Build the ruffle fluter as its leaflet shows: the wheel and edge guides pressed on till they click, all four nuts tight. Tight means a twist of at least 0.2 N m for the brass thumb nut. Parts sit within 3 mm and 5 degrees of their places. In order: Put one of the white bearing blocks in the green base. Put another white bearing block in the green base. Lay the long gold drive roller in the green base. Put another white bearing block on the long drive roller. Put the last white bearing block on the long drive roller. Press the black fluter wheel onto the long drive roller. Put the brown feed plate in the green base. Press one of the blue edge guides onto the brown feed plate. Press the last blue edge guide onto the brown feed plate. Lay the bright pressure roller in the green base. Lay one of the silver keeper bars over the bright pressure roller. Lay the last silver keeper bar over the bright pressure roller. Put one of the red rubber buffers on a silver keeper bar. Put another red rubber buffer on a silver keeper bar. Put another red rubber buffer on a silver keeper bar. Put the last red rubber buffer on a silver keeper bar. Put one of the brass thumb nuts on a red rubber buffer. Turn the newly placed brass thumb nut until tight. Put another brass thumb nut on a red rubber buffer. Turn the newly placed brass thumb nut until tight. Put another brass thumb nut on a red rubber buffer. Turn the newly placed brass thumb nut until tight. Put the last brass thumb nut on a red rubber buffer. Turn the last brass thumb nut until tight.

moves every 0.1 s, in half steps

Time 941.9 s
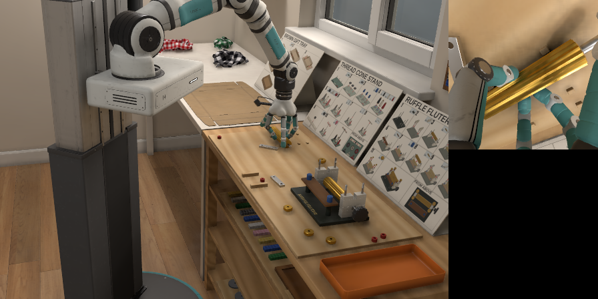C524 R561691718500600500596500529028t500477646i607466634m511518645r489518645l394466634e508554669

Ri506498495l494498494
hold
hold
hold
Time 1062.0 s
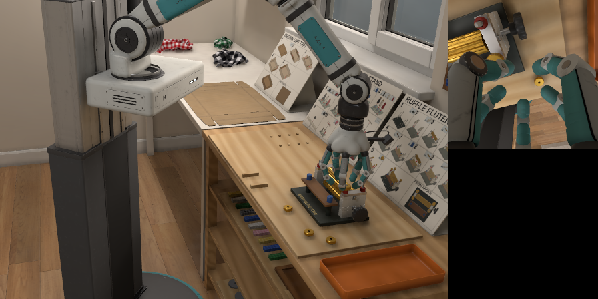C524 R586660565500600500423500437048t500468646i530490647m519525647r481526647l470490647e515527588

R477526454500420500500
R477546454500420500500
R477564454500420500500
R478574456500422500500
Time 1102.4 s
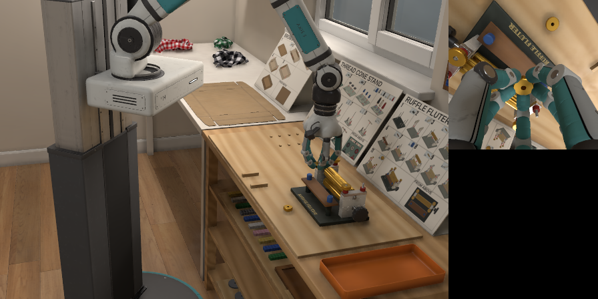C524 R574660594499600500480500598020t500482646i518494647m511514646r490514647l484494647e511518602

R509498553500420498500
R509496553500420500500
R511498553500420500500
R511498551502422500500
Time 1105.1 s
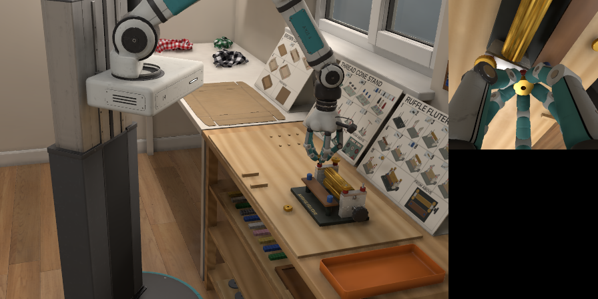C524 R579666617500600500402500521020t500482646i517494647m511514646r490514647l484495647e515523614

R498510498
R498508498
R498504500
hold
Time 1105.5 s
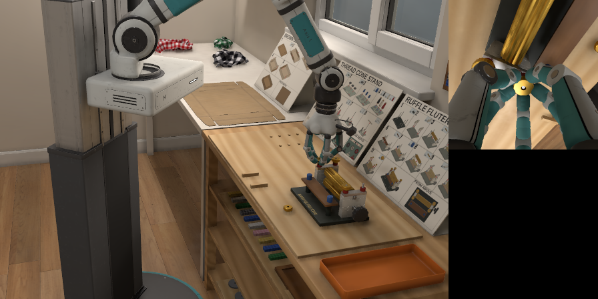C524 R579668617500600500402500521020t500482646i517494647m511514646r490514647l484495647e516524614

hold
R498498498500542498500
R498498498500586498500
R498498500500602500500
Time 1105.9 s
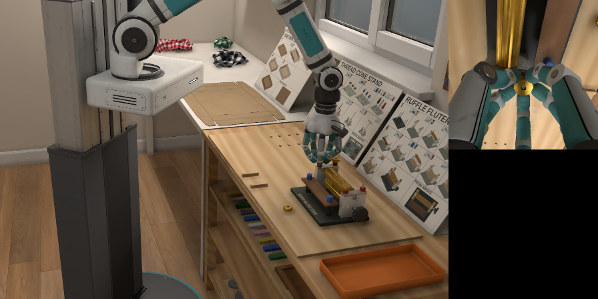C524 R579668617500600500419501559020t500482646i517494647m511514646r490514647l483495647e516524614

R498500500500602500500
R498500498500602500500
R498498498502604500500t500512493r510485490l518505489
R498498498502604500500
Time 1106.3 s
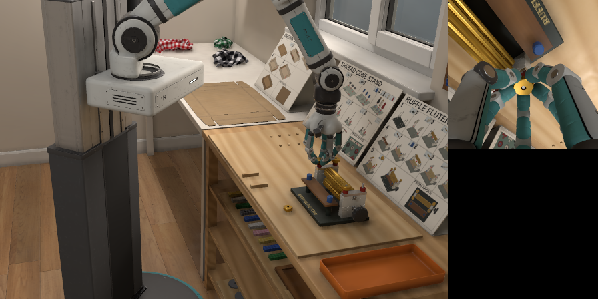C524 R579668617500600500484500599020t500482646i517494647m511514646r490514646l483495647e516524614

R498498500500602500500
R498498500500602500500
R500498498500604498500
R500498498500604498500
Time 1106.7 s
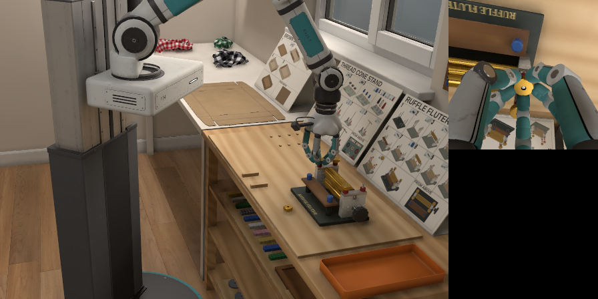C524 R580668617500600500558500582020t500482646i517494647m511514646r490514646l484495647e516524614

R500498498500602500500
R500500498500602500500
R500498498500604500500m487488490r511486490
R500498498502604498500
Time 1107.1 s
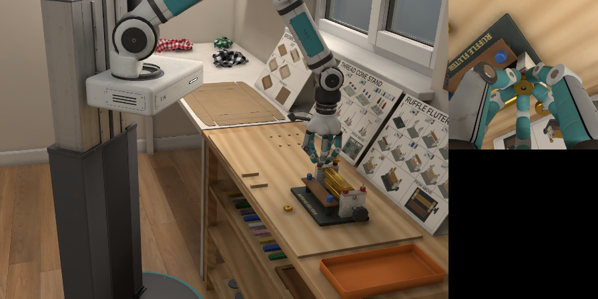C524 R579668617500600500598500518020t500482646i517494647m511514646r490514646l484495647e516525614

R500500498502602498500
R498498498500602500500
R498498498500604500500
R498500498500604500500
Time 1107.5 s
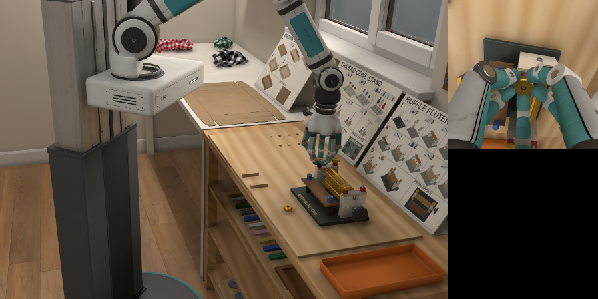C524 R579668617500600500583500444020t500482646i517494647m511514646r490514646l484494647e516525614

R498498498500602498500
R498498498500602498500
R498500498500604500500
R498500498502604500500
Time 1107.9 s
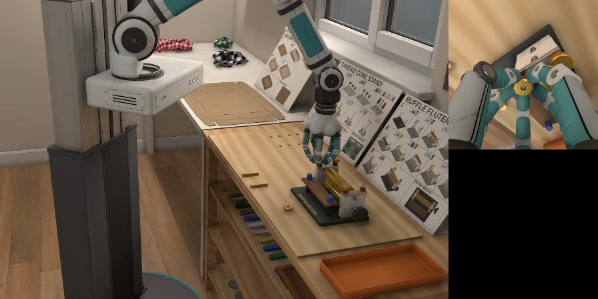C524 R579668617500600500519500402020t500482646i517494647m510514646r489514646l483494647e516525614

R498498498500602498500
R498498498500602500500
R498500498500604500500
R498500498500604500500
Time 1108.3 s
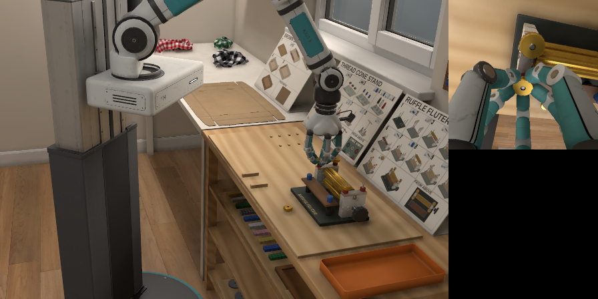C524 R579668617500600500445500417020t500482646i517494647m510515646r489514647l483494647e516525614

R498498498500602498500
R498498498500602498500m489487491
R498500500500594500500
R498500498500556500500
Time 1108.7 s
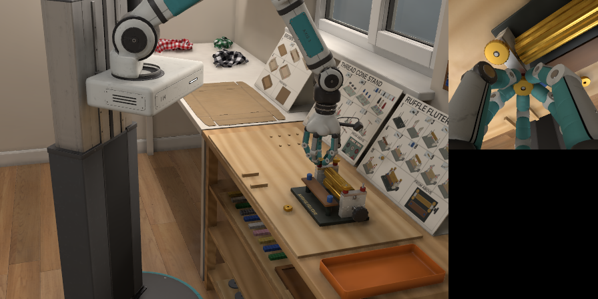C524 R579668617500600500404500472020t500482645i517494647m511515646r489514647l483495647e516525614

R498498498500518500500
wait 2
Rt500508496i486504492m492491494r509490494l513504493
Rt500502499i496501498m498497498r503497498l504501498
Rt500499500i501500500m500501500r499500500l499500500
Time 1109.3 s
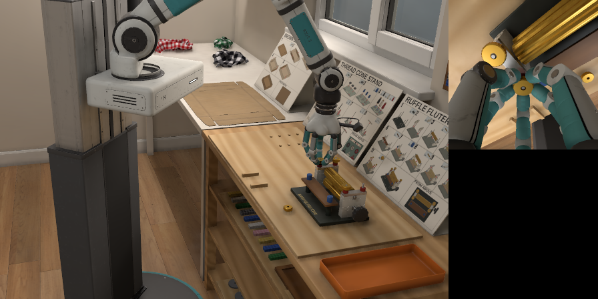C524 R579668617500600500403500475022t500481646i518494647m511515646r489515647l482494647e516525614

R498496498500492500500
R498492498500454500500t500499500m500501500r500500499
R498490498500416498500i501500499r500501499l500500499
R498490500500398498500t500497499i502499499m502502499r499502499l498500499
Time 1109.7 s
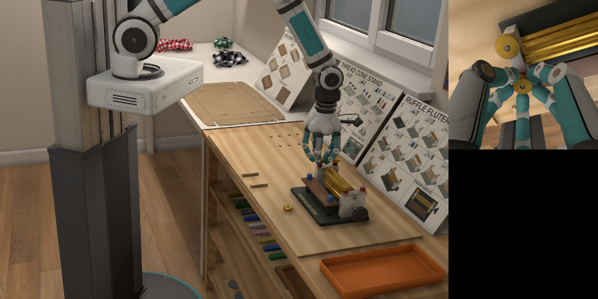C524 R579667617501600500422500437025t500479646i519494646m511517646r487516647l480493647e516524614

R498494500500396500500r499502500
R498498498500396500500t500499500m502501500
R498498498500398500500t500500501i502499501m501501501r499502500l497499500
R496498498500398500500t500500501m501501501l498499500
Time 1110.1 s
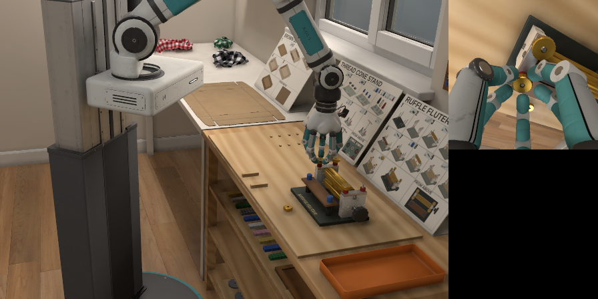C524 R580666617500600500489500401029t500478646i521493646m513518646r486518647l478493646e516524614

R498498500500396500500
R498498500500396500500t500499500
R498498498500398500500
R498498498500398500500
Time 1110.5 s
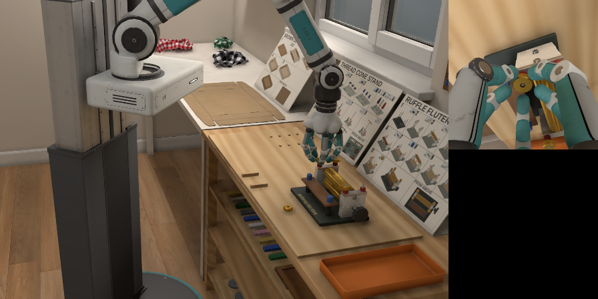C524 R580666617500600500562500422031t500477646i522493647m514519646r486519646l478493646e516524614

R498498498500398500500
R498498500500398500500
R498498500500396500500
R498498498498396500500
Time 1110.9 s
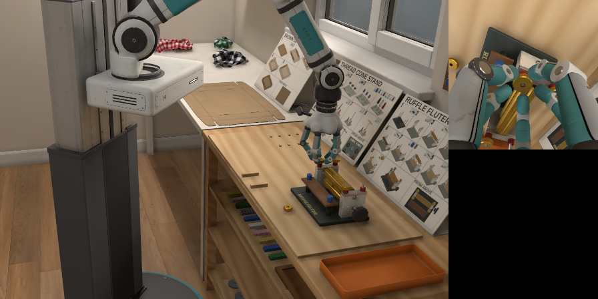C524 R580666617500600500599500488031t500477646i522493647m514519646r486519646l477493646e516524614

R496498498500398498500
R496498500500398500500
R498498498500398500500
R498498498500396500500
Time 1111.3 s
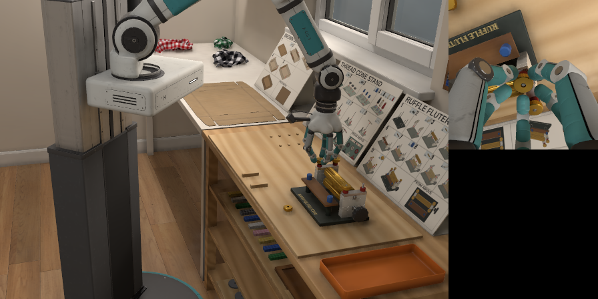C524 R579666617500600500579500561031t500477646i522493647m514519646r486519646l477493646e516524614

R498498498500396500500
R498498500500398500500
R498498500500398500500
R498498500500398498500
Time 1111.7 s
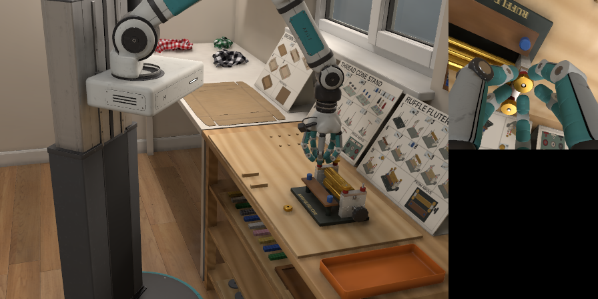C524 R580666617500600500513500599031t500477646i522493647m514519646r486519646l477493646e516524614

R498496498500398498500
R496496498498396500500
R496498498498396500500
R498500500500398500500
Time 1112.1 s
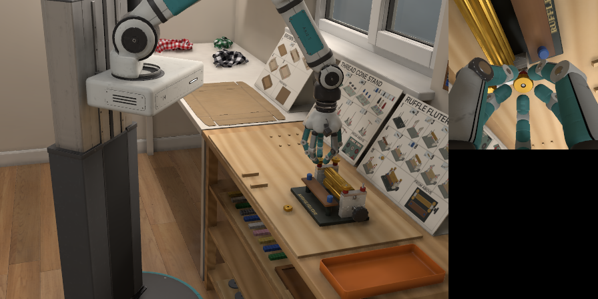C524 R579666617500600500440500580031t500477646i522493647m514519646r486519646l477493646e516524614

R498498498500398500500
R498498498500398500500
R498498498500410500500
R498498500500448500500
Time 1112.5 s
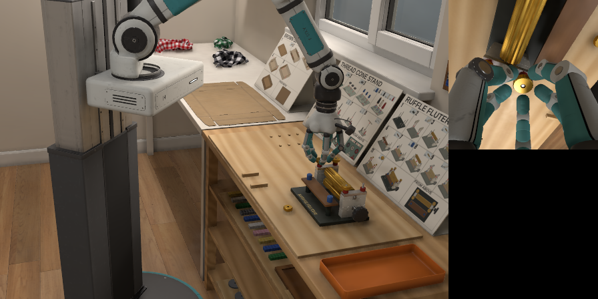C524 R579666617500600500403500524031t500477646i522493647m514519646r486519646l477493646e516524614

hold
hold
R498502498i499500499
R498506498t500503500i495501499m498497500r503497500l504501500
